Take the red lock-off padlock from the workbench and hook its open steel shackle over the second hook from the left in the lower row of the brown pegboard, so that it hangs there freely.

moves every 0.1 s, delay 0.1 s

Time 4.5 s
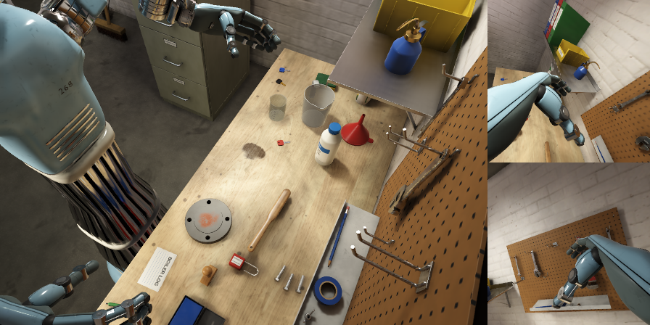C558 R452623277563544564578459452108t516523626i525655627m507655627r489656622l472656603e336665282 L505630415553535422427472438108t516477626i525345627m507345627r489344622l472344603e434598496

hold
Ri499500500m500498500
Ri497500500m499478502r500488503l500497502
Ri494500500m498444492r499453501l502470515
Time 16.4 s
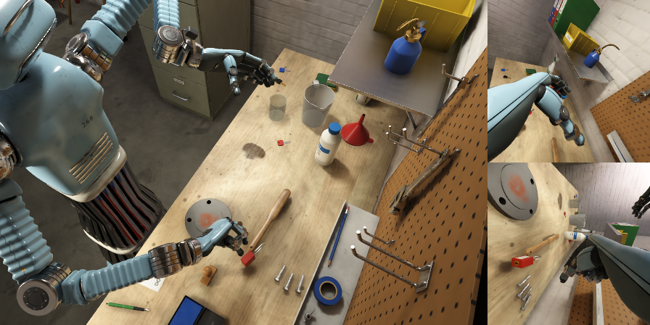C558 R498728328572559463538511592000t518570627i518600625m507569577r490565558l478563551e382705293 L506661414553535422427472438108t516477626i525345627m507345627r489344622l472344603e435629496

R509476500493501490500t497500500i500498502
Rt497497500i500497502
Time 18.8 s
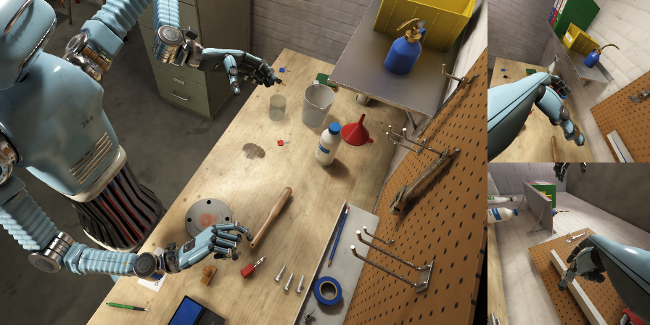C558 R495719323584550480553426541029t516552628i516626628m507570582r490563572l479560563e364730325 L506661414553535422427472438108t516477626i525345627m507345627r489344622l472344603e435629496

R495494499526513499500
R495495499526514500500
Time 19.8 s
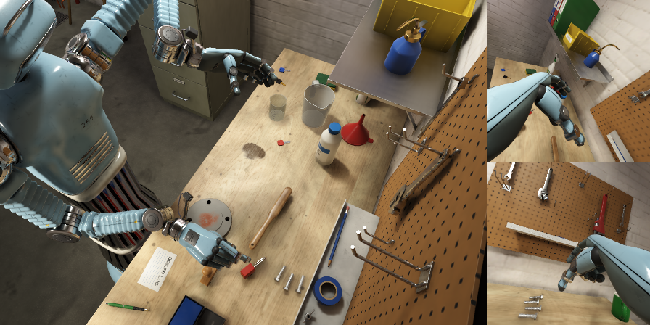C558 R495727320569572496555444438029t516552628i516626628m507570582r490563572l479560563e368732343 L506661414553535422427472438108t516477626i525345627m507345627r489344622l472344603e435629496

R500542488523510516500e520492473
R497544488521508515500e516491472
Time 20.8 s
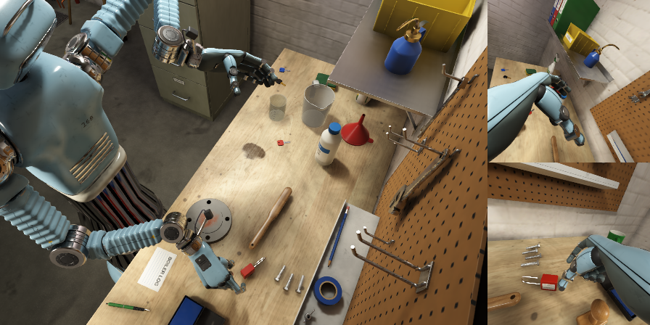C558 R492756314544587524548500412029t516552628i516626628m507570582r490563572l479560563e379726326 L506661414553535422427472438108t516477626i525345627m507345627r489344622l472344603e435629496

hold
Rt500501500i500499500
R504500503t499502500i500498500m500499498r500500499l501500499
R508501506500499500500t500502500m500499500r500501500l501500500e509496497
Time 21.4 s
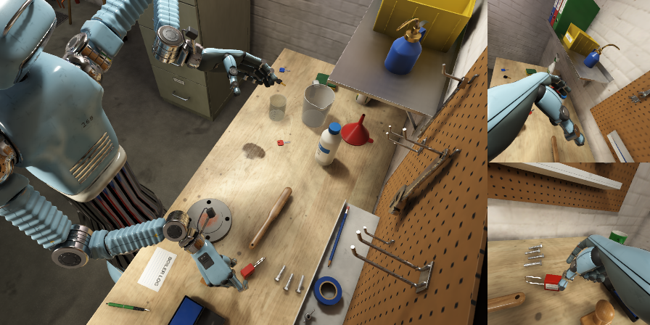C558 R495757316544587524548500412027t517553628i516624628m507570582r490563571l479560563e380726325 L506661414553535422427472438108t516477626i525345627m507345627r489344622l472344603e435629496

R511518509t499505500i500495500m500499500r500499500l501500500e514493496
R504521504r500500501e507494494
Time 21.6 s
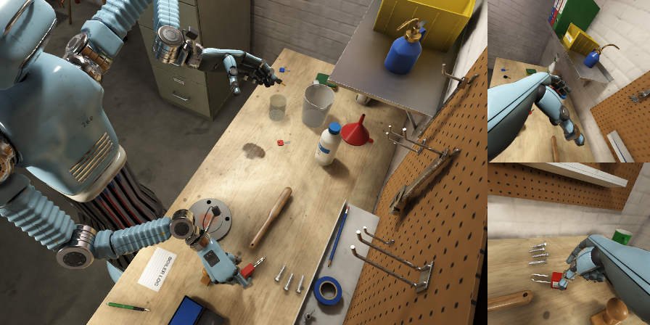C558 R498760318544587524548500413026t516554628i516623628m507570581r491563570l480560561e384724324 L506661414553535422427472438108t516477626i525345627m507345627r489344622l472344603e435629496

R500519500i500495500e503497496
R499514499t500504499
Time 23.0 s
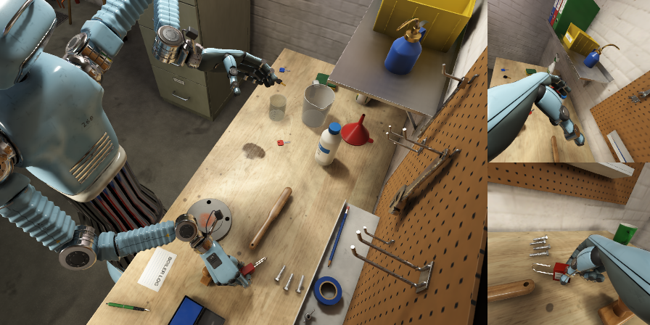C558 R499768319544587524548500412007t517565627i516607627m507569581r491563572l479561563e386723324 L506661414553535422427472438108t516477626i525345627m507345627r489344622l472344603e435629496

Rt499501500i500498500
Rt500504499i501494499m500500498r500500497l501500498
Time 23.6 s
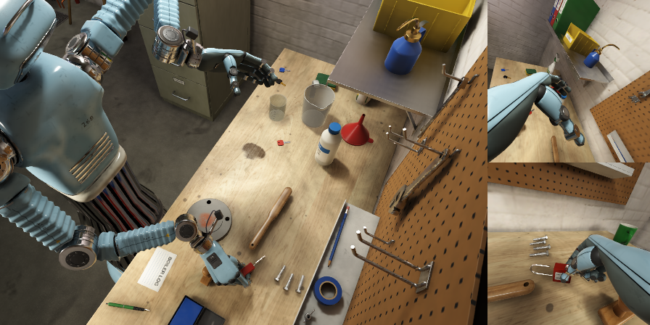C558 R499768319544587524548500412001t517569626i517604627m507569580r491562568l480561559e386723324 L506661414553535422427472438108t516477626i525345627m507345627r489344622l472344603e435629496

Rm500499496r500500496l501500497
Rm500499496r499500496l500500497
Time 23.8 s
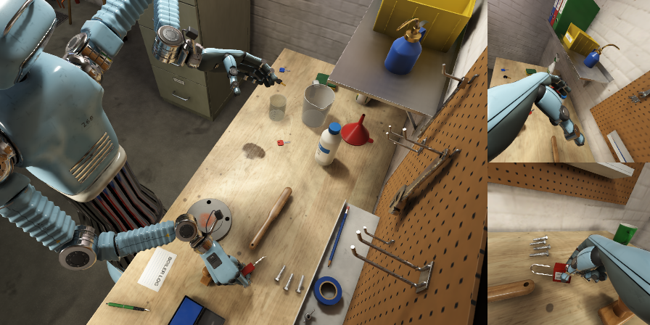C558 R499768319544587524548500413001t517570626i517605627m507569579r491562565l480561557e386723324 L506661414553535422427472438108t516477626i525345627m507345627r489344622l472344603e435629496

Rr499500496l500500497
R500496500501500500500
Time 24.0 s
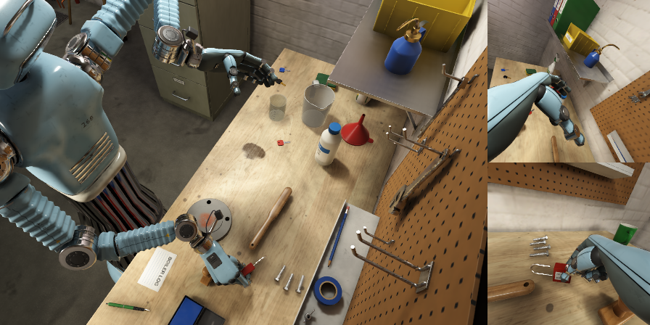C558 R499768319544587524548500413000t517570626i516605628m507569579r491562563l479561555e386723324 L506661414553535422427472438108t516477626i525345627m507345627r489344622l472344603e435629496

R500490500502500499500m501499496r500501497l500501497
R501479500503501496500
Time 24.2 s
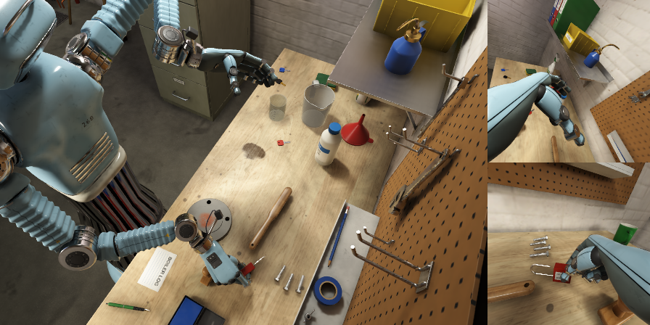C558 R499767319544586525548501413000t517570626i516605628m507569578r491562561l479561554e386723323 L506661414553535422427472438108t516477626i525345627m507345627r489344622l472344603e435629496

R501469500504501494500
R502459499506501492500t499509498r499502498l500501499e496498491
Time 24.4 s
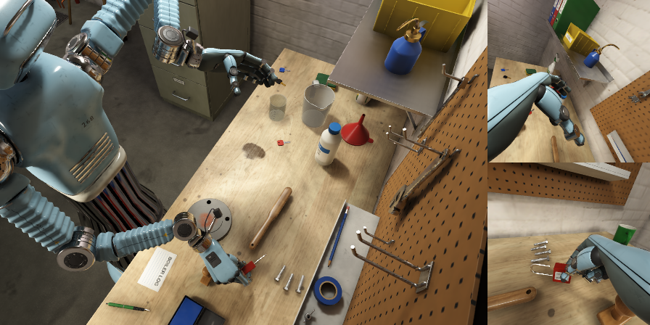C558 R499762319547584527548501412000t518570626i516605628m507569578r491562560l478562552e385723323 L506661414553535422427472438108t516477626i525345627m507345627r489344622l472344603e435629496

R503453499508502491500e497498490
R504449499510502489500e498498493
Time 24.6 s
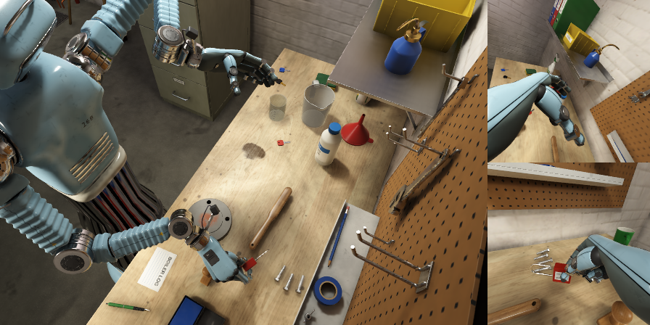C558 R500752319553579530547503412000t518570626i516605628m507569578r490563558l478563551e384722321 L506661414553535422427472438108t516477626i525345627m507345627r489344622l472344603e435629496

R505449500512502487500e498499496
R506450499513503484500e499500499
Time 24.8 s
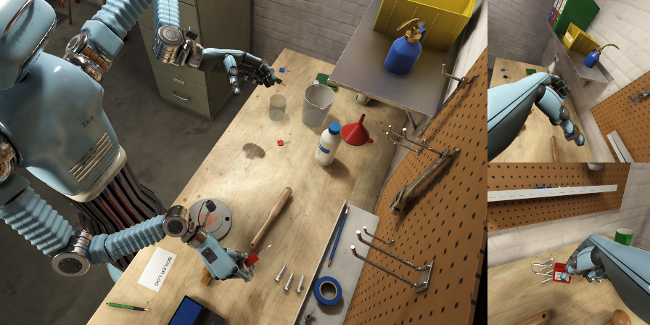C558 R501740319560572536546506411000t518570626i516605628m507569578r490564558l478563551e384722319 L506661414553535422427472438108t516477626i525345627m507345627r489344622l472344603e435629496

R508453499515503483500e500501502
R511454499516502482500e503500503
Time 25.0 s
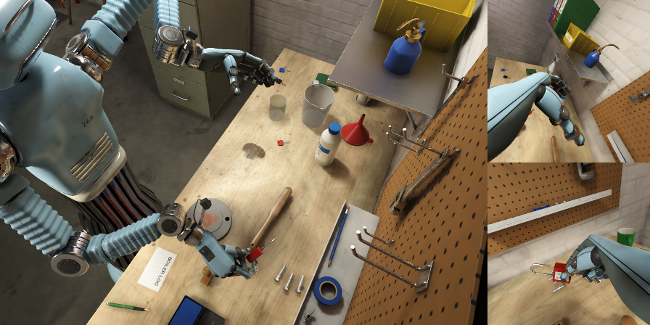C558 R503729319569560541545509411000t518570626i516605628m507569578r490564558l478563551e384722319 L506661414553535422427472438108t516477626i525345627m507345627r489344622l472344603e435629496

R514454499516502482500e507495496
R517454499515502483500e512491493
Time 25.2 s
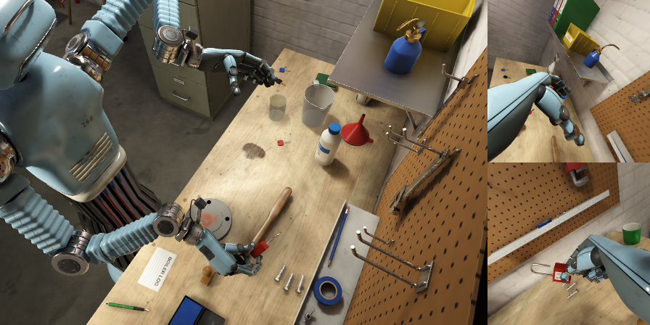C558 R506718319576545547545515412000t518570626i516605628m507569578r490564558l478563551e384722320 L506661414553535422427472438108t516477626i525345627m507345627r489344622l472344603e435629496

R519453498514501484500e516488494
R522455498514500485500e519485493
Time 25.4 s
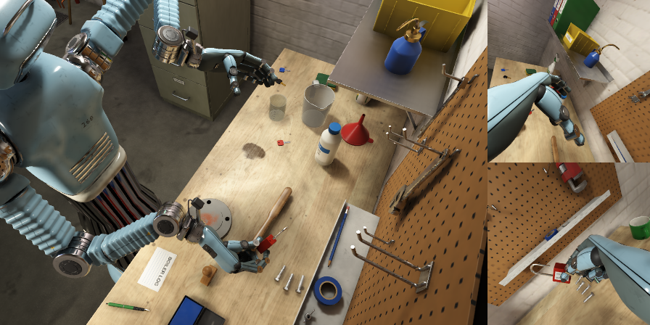C558 R510707319582529550546519413000t518570626i516605628m507569578r490564558l478563551e387720318 L506661414553535422427472438108t516477626i525345627m507345627r489344622l472344603e435629496

R525457498514500485500e522485496
R529459496513500486500e524482495
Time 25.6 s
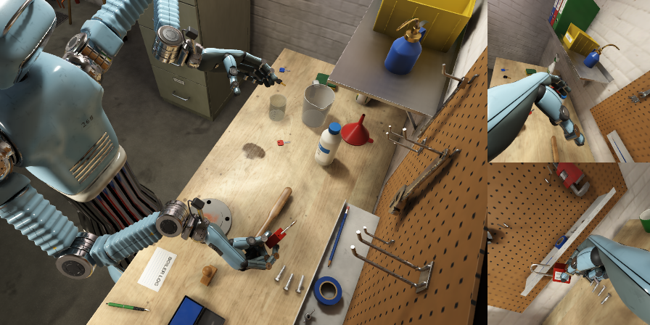C558 R516697319584515552548523416000t518570626i516605628m507569578r490564558l478563551e391717316 L506661414553535422427472438108t516477626i525345627m507345627r489344622l472344603e435629496

R531460496513500486500e526480498
R534463493513500485500e527481505
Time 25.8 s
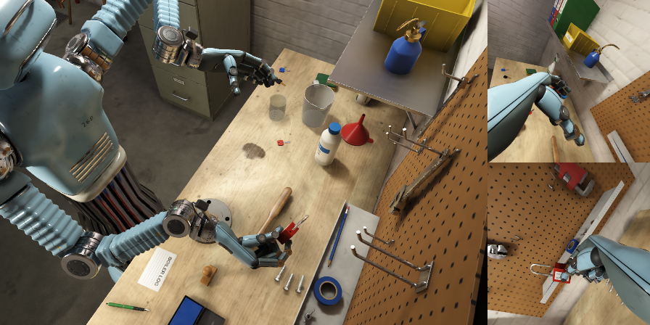C558 R523687318585500553551526418000t518570626i516605628m507569578r490564558l478563551e397713315 L506661414553535422427472438108t516477626i525345627m507345627r489344622l472344603e435629496

R537467491512499485500
R535474490511499487500
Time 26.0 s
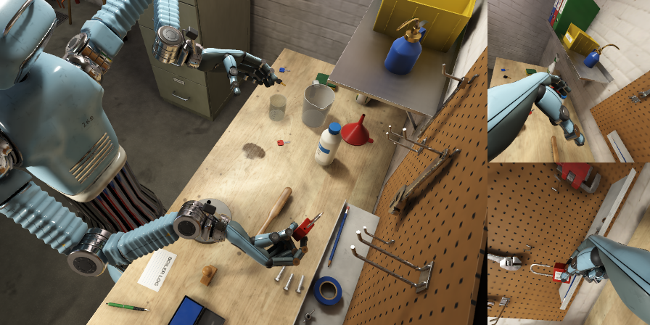C558 R530679316584485553555528421000t518570626i516605628m507569578r490564558l478563551e402708316 L506661414553535422427472438108t516477626i525345627m507345627r489344622l472344603e435629496

R531480490509499489500t498509498i503485496r500501499
R522488491506500491500
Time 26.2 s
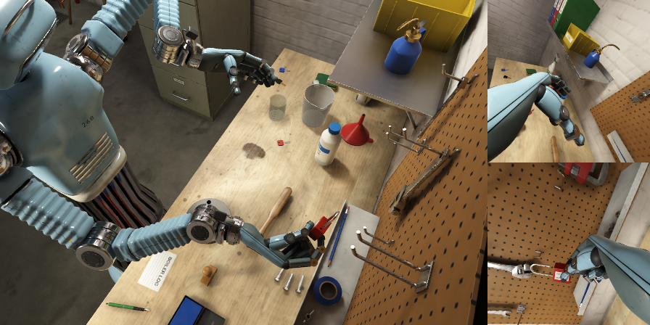C558 R538673314581473553559528424000t518570626i516605628m507569578r490564558l478563551e408704319 L506661414553535422427472438108t516477626i525345627m507345627r489344622l472344603e435629496

R514493494504500495500
R506498497502500498500
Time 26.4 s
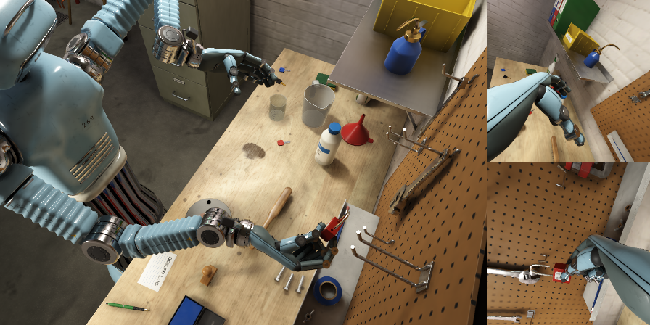C558 R542670312579466552561528426000t518570626i517605628m507569578r490565557l478563551e413701321 L506661414553535422427472438108t516477626i525345627m507345627r489344622l472344603e435629496

R502499499
R500501499500501500500
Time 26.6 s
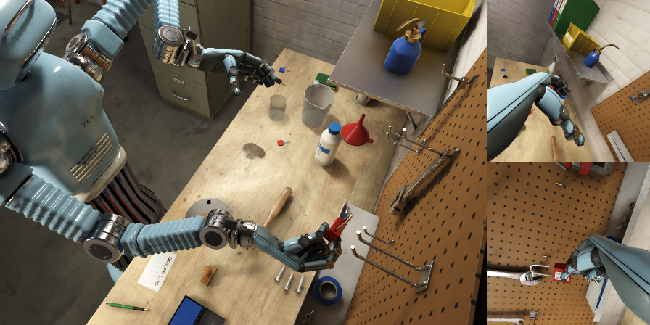C558 R543669312578465552561528426000t518570626i517605628m507569578r490565557l478563551e414699322 L506661414553535422427472438108t516477626i525345627m507345627r489344622l472344603e435629496

hold
R499500500
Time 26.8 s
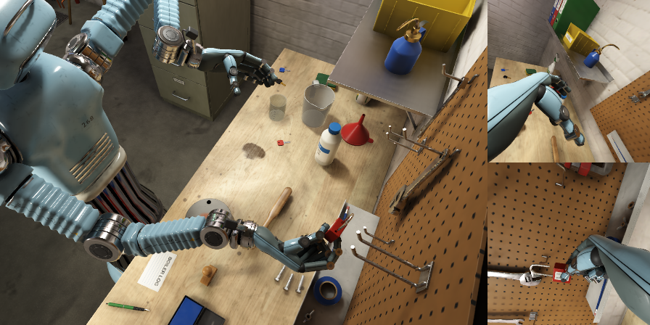C558 R543669312578465551561528426000t518570626i517605628m507569578r490565557l478563551e414699323 L506661414553535422427472438108t516477626i525345627m507345627r489344622l472344603e435629496

hold
R502500498
R507501496
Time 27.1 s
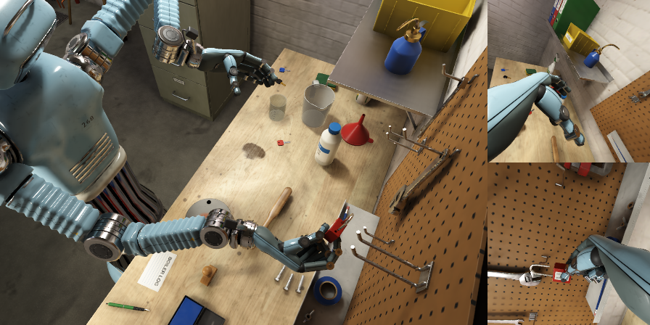C558 R543669312578465551561528426000t518570626i517605628m507569578r490565557l478563551e414699323 L506661414553535422427472438108t516477626i525345627m507345627r489344622l472344603e435629496

R513501493
R518501490
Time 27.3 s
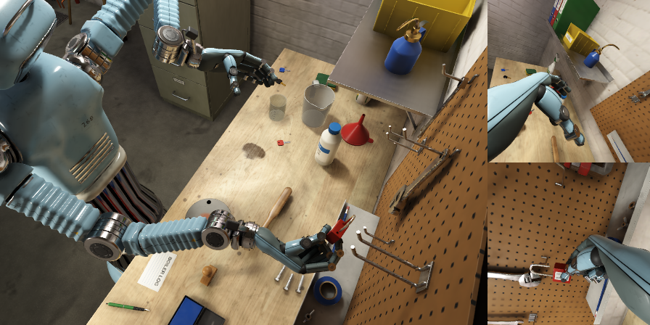C558 R545670311578465551561528426000t518570626i517605628m507569578r490565557l478563551e415698323 L506661414553535422427472438108t516477626i525345627m507345627r489344622l472344603e435629496

R519502488
R518504488
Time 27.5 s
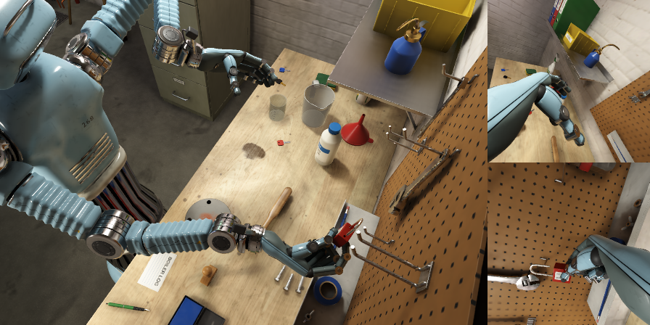C558 R549670309578465551561527426000t518570626i517605628m507569578r490565557l478563551e418694323 L506661414553535422427472438108t516477626i525345627m507345627r489344622l472344603e435629496

R513508492
R506512496
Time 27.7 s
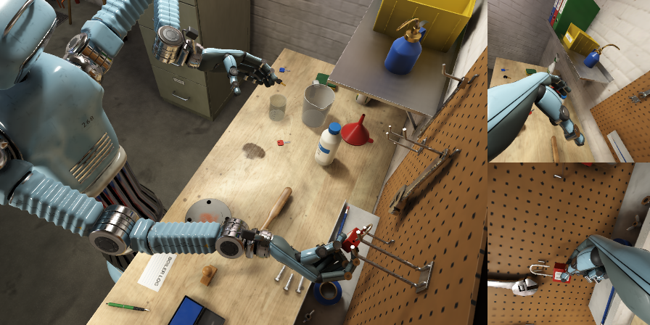C558 R553671306578464551561527426000t518570626i517605628m507569578r490565557l478563551e422689324 L506661414553535422427472438108t516477626i525345627m507345627r489344622l472344603e435629496

R502512499
R500510500
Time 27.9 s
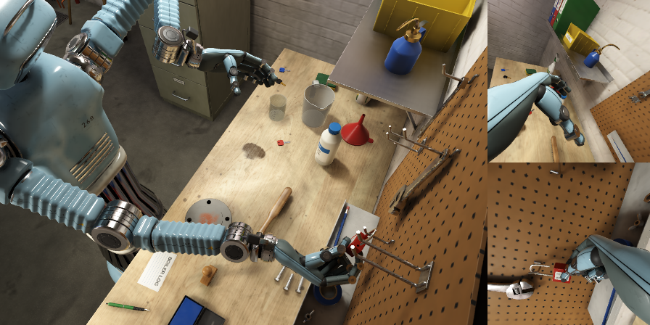C558 R555674305578464551561527426000t518570626i517605628m507569578r490565557l478563551e423686325 L506661414553535422427472438108t516477626i525345627m507345627r489344622l472344603e435629496

R499505500
R499502500
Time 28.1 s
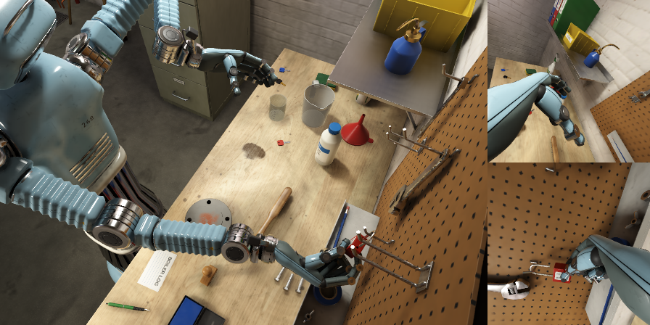C558 R555676305578465551561528426000t518570626i517605628m507569578r490565557l478563551e424686327 L506661414553535422427472438108t516477626i525345627m507345627r489344622l472344603e435629496

hold
hold
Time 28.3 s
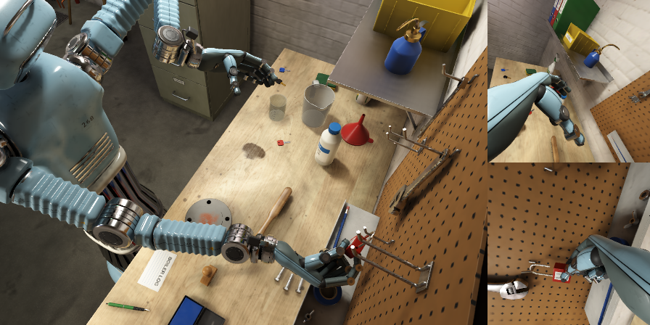C558 R555676306578465551561528426000t518570626i517605628m507569578r490565557l478563551e424687327 L506661414553535422427472438108t516477626i525345627m507345627r489344622l472344603e435629496

Rt498507498i502487496m500499497
Rt499503500i500495499m500500498
Rt500499500i500501500m500499500
Rt500498500i500503500m500499500
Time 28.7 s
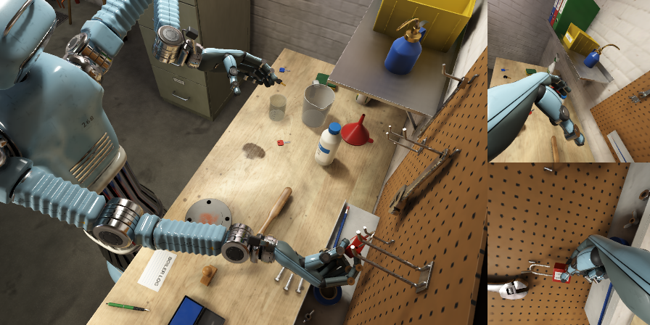C558 R555676306578465551561528426000t518570627i517605628m507568579r490565557l478563551e424687327 L506661414553535422427472438108t516477626i525345627m507345627r489344622l472344603e435629496

Rt499494499i500504500m501502499
Rt499490499i500511499m501501501r500499505l501498503
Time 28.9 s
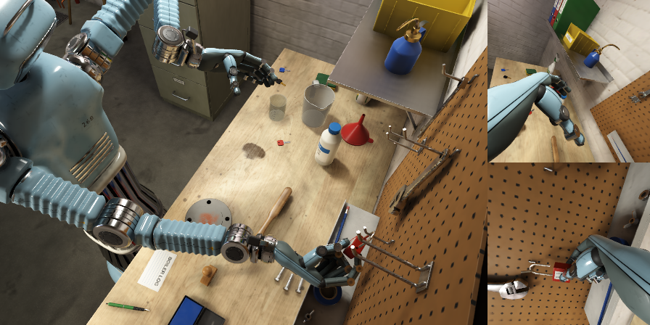C558 R555676306578465551561528426002t518569627i517608628m507567578r490565557l478563551e424687327 L506661415553535422427472438108t516477626i525345627m507345627r489344622l472344603e435629496

Rt499489501i500509500m500501502l501499504
Rt499497501i500505500m500501502r500499509l501499507
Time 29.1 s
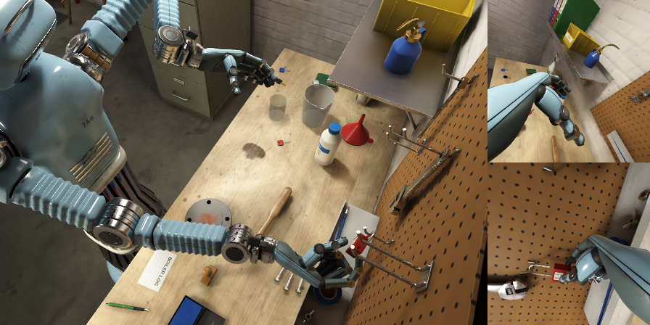C558 R555677305578465551561528426013t517562627i517615628m507568579r491564560l478562553e424687327 L506661414553535422427472438108t516477626i525345627m507345627r489344622l472344603e435629496

Rt499499499r500500506l501500503
Rt500506498m500499501r500500503l501500502
